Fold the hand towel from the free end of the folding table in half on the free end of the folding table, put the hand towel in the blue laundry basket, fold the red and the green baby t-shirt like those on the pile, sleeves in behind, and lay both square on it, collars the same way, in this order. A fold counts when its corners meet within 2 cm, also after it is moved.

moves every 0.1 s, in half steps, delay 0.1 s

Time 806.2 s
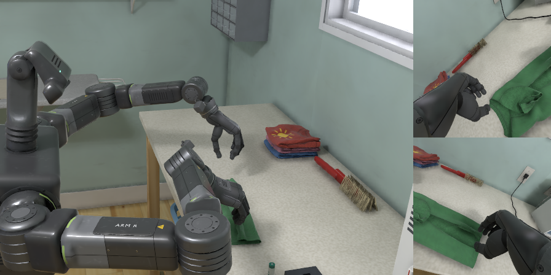C523 R517673525504597525599492515024t515527624i521566625m504566625r487567622l472569609e501629430 L519667602499599489400500504025t515473624i521434625m504433625r487433621l472432610e420634626

hold
hold
hold
L499498496
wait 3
L494506477503496508500t500506500i500493500m500494500r500493500l500493500
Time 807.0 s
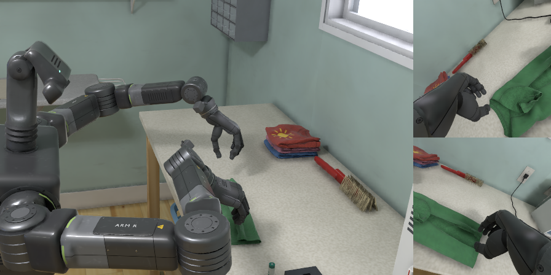C523 R517673525504597525599492515024t515527624i521566625m504566625r487567622l472569609e501629430 L518667602499599490400500504025t515473624i521434625m504433625r487433621l472432610e420634626

L488516458506492514500t500512500i500487500m500488500r500489500l500488500
L485520446507492518500t500511500m500489500r500489500l500488499
L484520448509492520500t500507500
L482522449507490521500i500498500
L482522449506490520500
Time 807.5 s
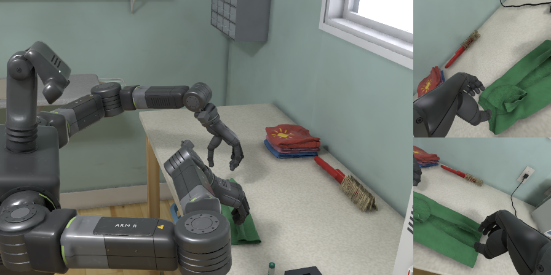C523 R517673525504597525599492515024t515527624i521566625m504566625r487567622l472569609e501629430 L515673590484599494401484496049t515485624i521421625m504421625r487421621l472418609e426633623

L484522448506492520500
L485520452507494518500
L491512469506496511500
hold
L497498497
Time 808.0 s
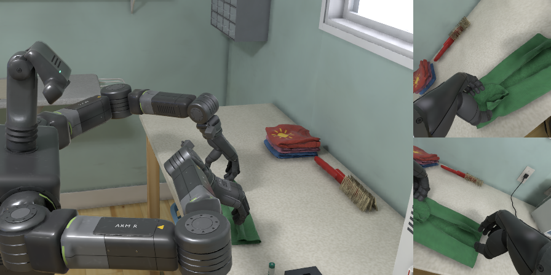C523 R517673525504597526599492515024t515527624i521566625m504566625r487567622l472569609e501629430 L512677581473596497404472490050t515486624i521421625m504421625r487421621l472418609e433633619

hold
hold
L499506499499500501500e501496499
L497514497
L496516496500500503500
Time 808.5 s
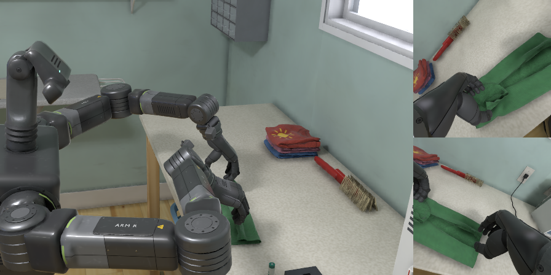C523 R517673525504597526599492515024t515527624i521566625m504566625r487567622l472569609e501629430 L512679581472596497405472490050t515486624i521421625m504421625r487421621l472418609e433632619

L496518496500500503500
L497516497500500503500
L496516499500500503500
L489510497
L480502495
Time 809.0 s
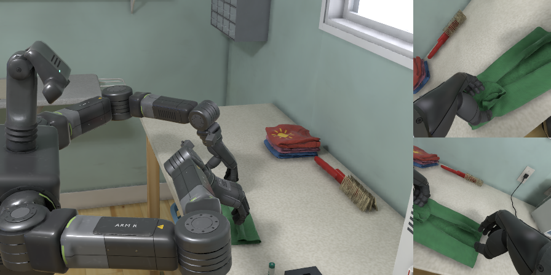C523 R517673525504597526599492515024t515527624i521566625m504566625r487567622l472569609e501629430 L510684581469595497405469490050t515486624i521421625m504421625r487421621l472418609e433634619

L477496495
L477496495
L477498495
L477498495
L477498495
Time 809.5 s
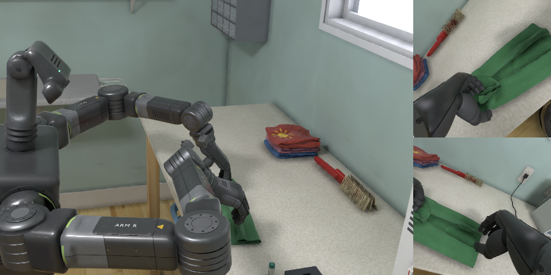C523 R517673525504597526599492515024t515527624i521566625m504566625r487567622l472569609e501629430 L505683580470595497405469490050t515486624i521421625m504421625r487421621l472418609e429634621

L477498495
L477498495
L479498496
L479498496
L479498496
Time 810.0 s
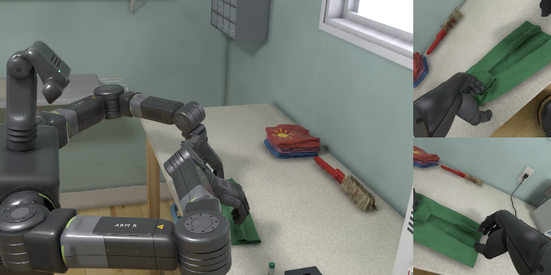C523 R517673525504597526599492515024t515527624i521566625m504566625r487567622l472569609e501629430 L500684579470595497405469490050t515486624i521421625m504421625r487421621l472418609e426635623

L479498496
L479498496
L477496495
L474496495
L474496495
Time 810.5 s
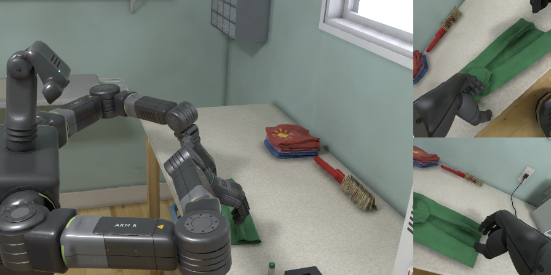C523 R517673525504597526599492515024t515527624i521566625m504566625r487567622l472569609e501629430 L494683578470595497405469490050t515486624i521421625m504421625r487421621l472418609e422635625

L474496495
L484496496
hold
hold
L499480499e500486500
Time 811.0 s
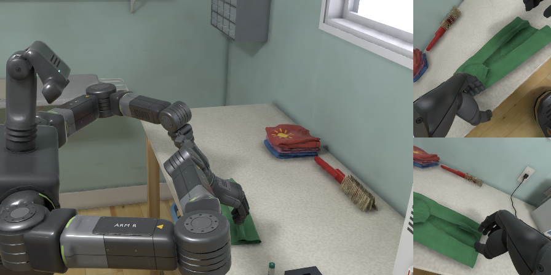C523 R517673525504597525599492515024t515527624i521566625m504566625r487567622l472569609e501629430 L491683578469595497405469490050t515486624i521421625m504421625r487421621l472418609e420635626

L497464497
L497454497
L501456501
L519466518500502494500
L537476536497506489500
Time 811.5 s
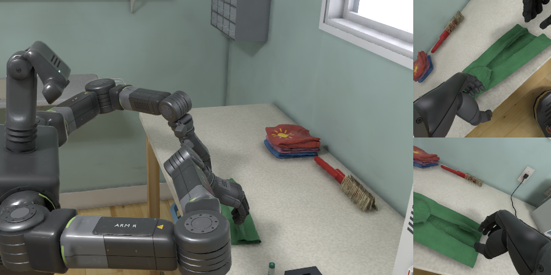C523 R517673525504597526599492515024t515527624i521566625m504566625r487567622l472569609e501629430 L491675578470595497405470490050t515486624i521421625m504421625r487421621l472418609e420631626

L544484546496508484500
L544484549497506483500
L544484549497506483500
L546484548497508483500
L547484546497508483500e500500500
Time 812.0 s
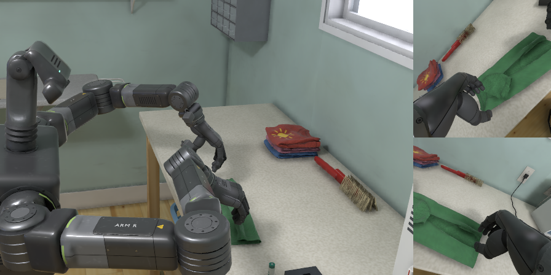C523 R517673525504597525599492515024t515527624i521566625m504566625r487567622l472569609e501629430 L504671592484599495401484498050t515486624i521421625m504421625r487421621l472418609e418633627

L546484548497506483500
L544482546497506486500
L541484543497506486500
L527490527498504490500
hold
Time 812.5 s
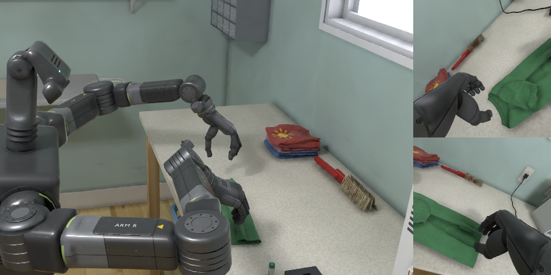C523 R517673525504597525599492515024t515527624i521566625m504566625r487567622l472569609e501629430 L516668604495600493400496503050t515486624i521421625m504421625r487421621l472418609e419633626

hold
hold
hold
R499504527494500500500t500497500i500503500m500503500r500503500l500503500 L486492509501502499500
R499508555489500500500t500491500i500508500m500508500r500509500l500508500 L470486519500506497500
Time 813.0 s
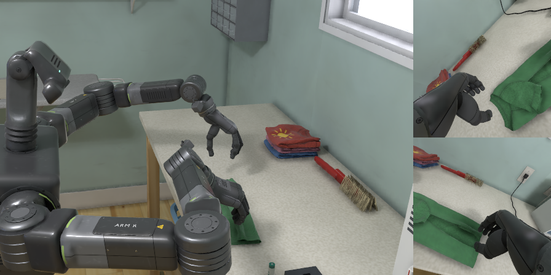C523 R517673527504597524599492515025t515527624i521567625m504567625r487567622l472569609e501629433 L515667604496600493400496504050t515486624i521421625m504421625r487421621l472418609e418634627

R498512571484500502500t500486500i500513500m500513500r500511500l501511500e505490592 L462484527500506497500
R499510569487500502500t500484500i500516500m500515500r500512500l500516500e500488592 L461486529499506499500
R501510568487502502500t500483500i500517500m500516500r500514500l500516499 L464486526499508499500
R501512565487502502500t500483500i500517500m500518500r500516500l500515496 L463484523499508499500
R501510565487500502500t501486501i500514501m500518500r500520500l500513495 L465484522501506499500
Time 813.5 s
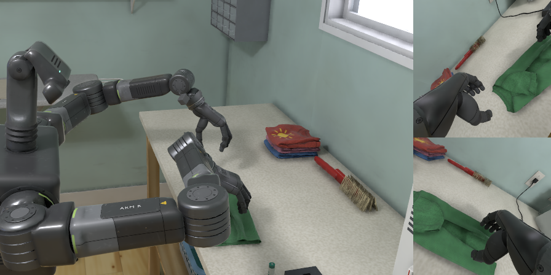C523 R517677543503599513599495515067t515506624i521589626m504588626r487586622l472591609e501627452 L507664611498600493400498510050t515486624i521421625m504421625r487421621l472418609e410634629

R499510566487500502500t500489500 L463484523501506499500
R499510566487500502500t500494499i500505499 L464484526500506497500
R499510564487500502500 L465486524499506499500
R499506538 L479492513
R499500513 L492494503500502500500
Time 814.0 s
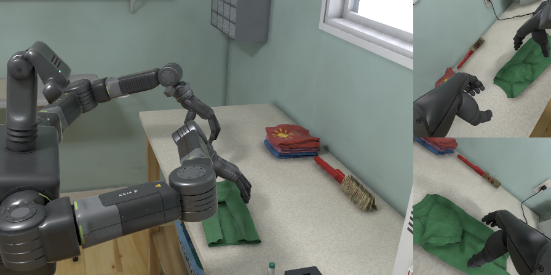C523 R517680560501600501599499515095t515492624i521602625m504603625r487603622l472601604e496629474 L498661618499600493401500515050t515486624i521421625m504421625r487421621l472418609e401634631

hold
hold
hold
R499506499 L499498499
R499516499
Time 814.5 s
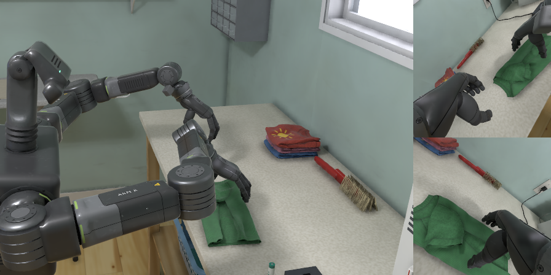C523 R517680561501600501599499515096t515491624i521602625m504603625r487603622l472601604e495629476 L497661618499600493401500515050t515486624i521421625m504421625r487421621l472418609e400634631

R499522499e500524506
R499520499e499528507
R499520496
R499518496
R499524496
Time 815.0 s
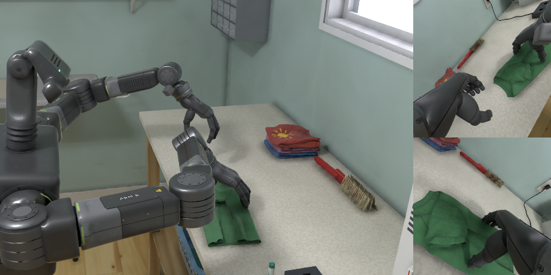C523 R517686561501600501599499515096t515491624i521602625m504603625r487603622l472601604e495634476 L498661618499600493401500515050t515486624i521421625m504421625r487421621l472418609e400634631

R499524499
R499516499
hold
hold
hold
R507500499499492499500
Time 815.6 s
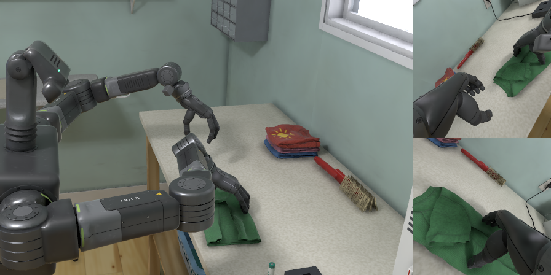C523 R517690561501600501599499515096t515491624i521602625m504603625r487603622l472601604e495636476 L497661618499600493401500515050t515486624i521421625m504421625r487421621l472418609e400634631

R514500500499482499500
R520498500500476500500
R520498500501474501500
R520500500500474500500
R517500500500476500500t500502500
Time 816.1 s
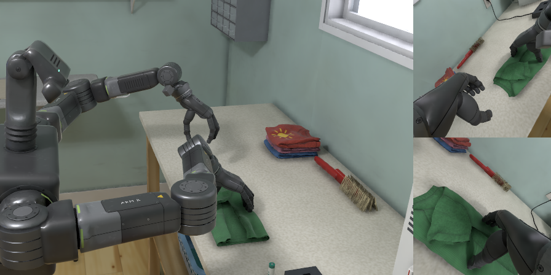C523 R520690562501600501595499530096t515491624i521602625m504602625r487603622l472601604e496637473 L498661618499600493401500515050t515486624i521421625m504421625r487421621l472418609e400634631

R516498501501476499500
R518498501501476499500t500502500
R517500500501476501500t500502500
R516500498501476501500t500503501
R514498497500476500500t500504501e504498490
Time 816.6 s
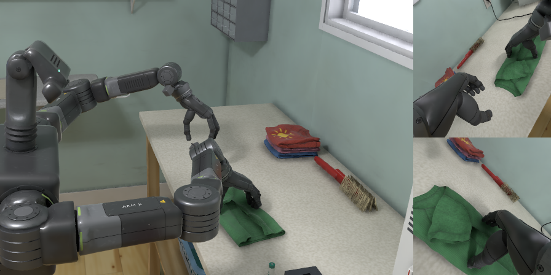C523 R525690562501600501587499550095t516492623i521602625m504602625r487603622l472601604e498638469 L498661618499600493401500515050t515486624i521421625m504421625r487421621l472418609e400634631

R513498498500478500500m501500500
R514500500500478500500
R514500500501476499500t499501500
R514500497501476499500
R514500497500478500500
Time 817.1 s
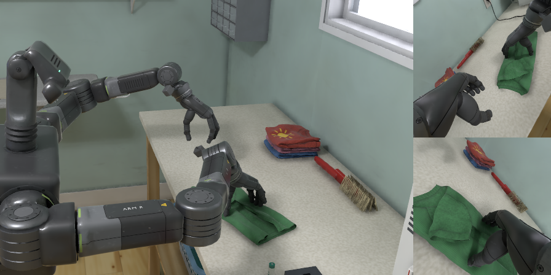C523 R529690563501600501573498568092t516495624i521602625m505602625r487603622l472601604e499639466 L497661618499600493401500515050t515486624i521421625m504421625r487421621l472418609e400634631

R513500498500478500500m499500499
R513500498500478500500
R508498497501486499500m499500500
R503498497
Rt498501500
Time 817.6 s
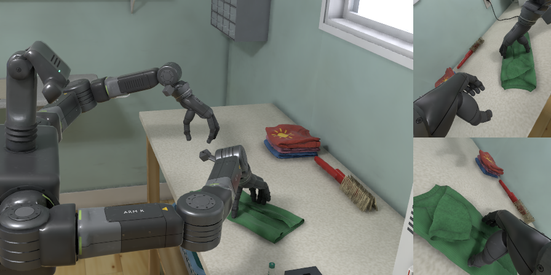C523 R532690563501600501561498579092t516495624i521602625m504602625r487603622l472601604e499640465 L498661618499600493401500515050t515486624i521421625m504421625r487421621l472418609e400634631

hold
R499500499
R499500499500498500500t499501500m500501500
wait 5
Rm501500501
hold
hold
hold
Rt500501500
R500500497501498501500
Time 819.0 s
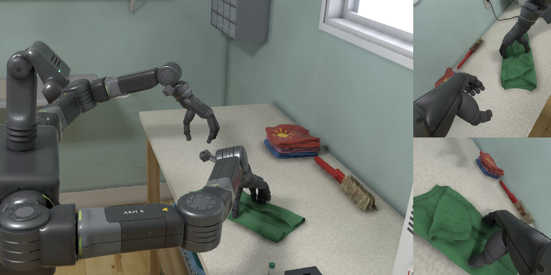C523 R532690563501600501561498580093t515495624i521602625m504602626r487603622l472601604e499640465 L498661618499600493401500515050t515486624i521421625m504421625r487421621l472418609e400634631

R500500497501490501500
R503500497500484500500
R504500496500480500500
R503500497500478500500m500501499
R506500497500478500500
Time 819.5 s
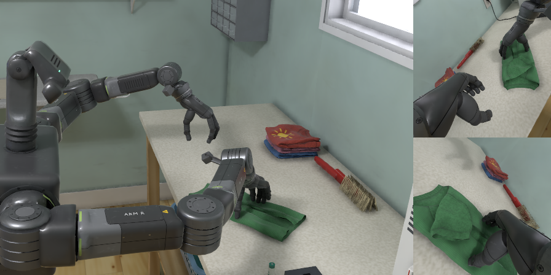C523 R533690563501600502549498587092t516495624i521602625m504602626r487603622l472601604e499642465 L497661618499600493401500515050t515486624i521421625m504421625r487421621l472418609e400634631

R504500499500478500500
R506498497500478500500
R503498497500478500500
R503500497500478500500
R503500497503478500500
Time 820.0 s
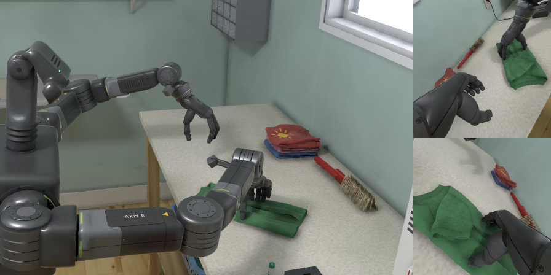C523 R535690563500600501532499595092t516495624i521602625m504603625r487603622l472601604e498644467 L498661618499600493401500515050t515486624i521421625m504421625r487421621l472418609e400634631

R504498496503480500500m500499500
R504498496500480500500t499501500
R501500496500478500500
R497500497500476500500
R494498494500474500500
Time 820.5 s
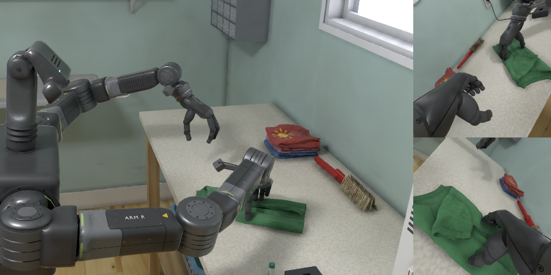C523 R536690563500600502515498599091t516496624i521602625m504602625r487603622l472601604e498645469 L498661618499600493401500515050t515486624i521421625m504421625r487421621l472418609e400634631

R496500493500476500500m500500501
R496500493501476499500t498500500e497494517
R494500494501476499500e497488520
R497500494500476500500e492484526
R494500494500476500500
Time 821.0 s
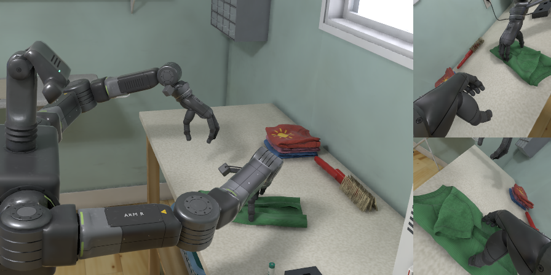C523 R535690562499600502491498600092t515496624i521602625m504603626r487603622l472601604e496644473 L497661618499600493401500515050t515486624i521421625m504421625r487421621l472418609e400634631

R487498493500478500500t499500500
R482498490500480500500e499496504
R479500490500480500500e500494503
R480498492500482500500t501500500
hold
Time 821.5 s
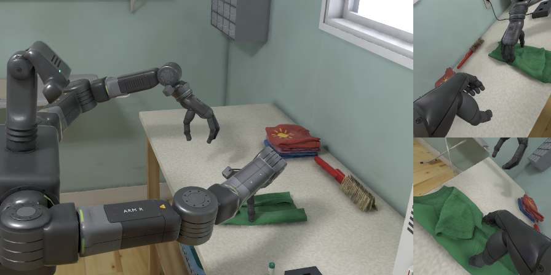C523 R532690561500600502474498597092t514496624i521602625m504603626r487603622l472601604e496643475 L498661618499600493401500515050t515486624i521421625m504421625r487421621l472418609e400634631

hold
R497500497t502500501m500499500
Rt502500500
hold
Rt502501502i500498501
R497488497t501504502i500493501m500496500r500496500l500498501
R497474497t500503500i500494500
